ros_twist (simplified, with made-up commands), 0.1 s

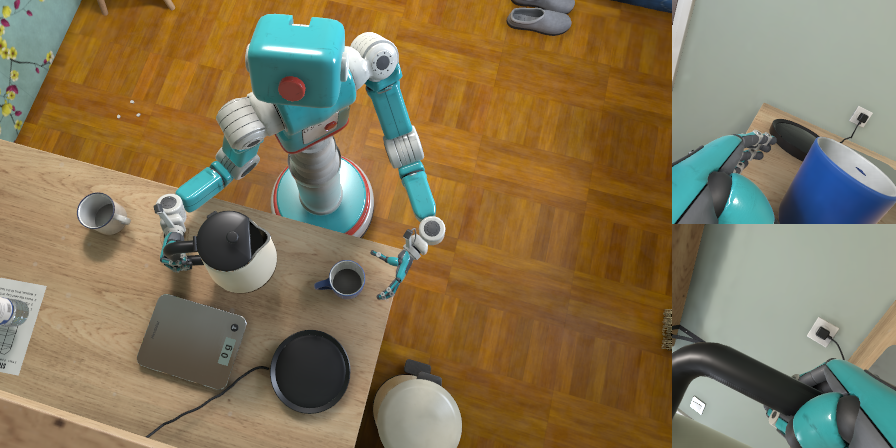R 222 -396 176, 77 43 47, 50 -87 -2, 0, tips 9 29 80, 14 31 81, 2 29 79, -8 26 78, -19 33 71. L 424 -53 70, -36 -91 -18, -93 37 0, 63, tips 10 19 75, 14 -81 76, 3 -82 76, -8 -82 74, -19 -77 61. Camera 539 -181 1187, -23 10 -97, 48 87 -3

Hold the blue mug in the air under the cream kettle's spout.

right_twist: {linear: {x: 0.000, y: 0.000, z: 0.000}, angular: {x: 0.00, y: 0.00, z: 0.00}}
right_gripper: {position: 0.000}
right_thumb: {thumb_x: 0.000, thumb_y: 0.000, thumb_z: 0.000}
right_index: {index_x: 0.000, index_y: 0.000, index_z: 0.000}
right_middle: {middle_x: 0.000, middle_y: 0.000, middle_z: 0.000}
right_ring: {ring_x: 0.000, ring_y: 0.000, ring_z: 0.000}
right_little: {little_x: 0.000, little_y: 0.000, little_z: 0.000}
left_twist: {linear: {x: -0.015, y: -0.026, z: 0.000}, angular: {x: 0.00, y: 0.00, z: 0.00}}
left_gripper: {position: 0.063}
left_thumb: {thumb_x: 0.000, thumb_y: 0.000, thumb_z: 0.000}
left_index: {index_x: 0.000, index_y: 0.000, index_z: 0.000}
left_middle: {middle_x: 0.000, middle_y: 0.000, middle_z: 0.000}
left_ring: {ring_x: 0.000, ring_y: 0.000, ring_z: 0.000}
left_little: {little_x: 0.000, little_y: 0.000, little_z: 0.000}
